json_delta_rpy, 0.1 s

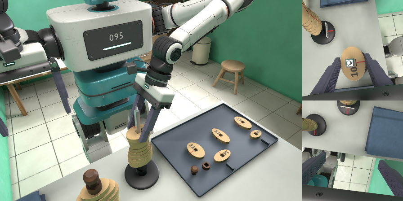R 300 -290 357, 0 0 -100, 0 -100 0, 128. L 359 -57 227, 0 -41 -91, -100 -1 0, 58. Base. Camera 750 -251 672, -68 42 -60, 54 84 -2

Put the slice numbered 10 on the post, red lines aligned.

{"left": {"grip": 0.56}}
